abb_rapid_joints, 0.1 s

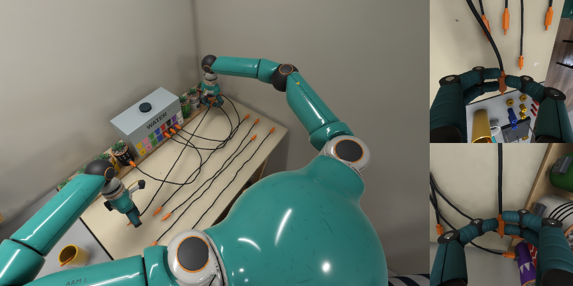R joints 119 45 -91 56 103 -81 2, 667 -160 77, 4 -1 -100, 83 56 3, 5, tips 0 -13 129, 12 8 131, -12 11 131. L joints 111 104 -89 128 110 -87 54, 329 340 88, -28 0 -96, -95 -15 28, 6, tips 0 14 130, 12 -9 131, -12 -10 131. Torso joints 381. Base. Camera 15 212 786, 51 -30 -81, -53 -85 -2
T_ROB_R: MoveAbsJ [118.8,44.7,-91.2,56.4,102.6,-81.0,2.3], vmax, fine, tool0;
T_ROB_R: g_MoveTo 5.1;
T_ROB_R: Set_thumb [0.0,-12.6,129.4];
T_ROB_R: Set_index [11.5,8.4,131.2];
T_ROB_R: Set_middle [-11.5,10.9,131.0];
T_ROB_L: MoveAbsJ [111.0,103.6,-88.8,128.2,110.1,-87.1,54.4], vmax, fine, tool0;
T_ROB_L: g_MoveTo 6.0;
T_ROB_L: Set_thumb [0.0,13.6,129.6];
T_ROB_L: Set_index [11.5,-8.8,130.5];
T_ROB_L: Set_middle [-11.5,-10.2,130.9];
Set_torso [381.3];
Set_base [0.0,0.0,0.0];

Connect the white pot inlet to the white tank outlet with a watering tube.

T_ROB_R: MoveAbsJ [119.8,43.3,-90.7,54.3,102.1,-83.4,-4.1], vmax, fine, tool0;
T_ROB_R: g_MoveTo 0.0;
T_ROB_R: Set_thumb [0.0,3.4,118.4];
T_ROB_R: Set_index [11.5,-5.6,122.2];
T_ROB_R: Set_middle [-11.5,-4.1,122.0];
T_ROB_L: MoveAbsJ [111.7,102.6,-87.1,133.9,115.5,-92.6,54.6], vmax, fine, tool0;
T_ROB_L: g_MoveTo 0.0;
T_ROB_L: Set_thumb [0.0,4.5,124.6];
T_ROB_L: Set_index [11.5,-1.7,126.5];
T_ROB_L: Set_middle [-11.5,-2.4,126.8];
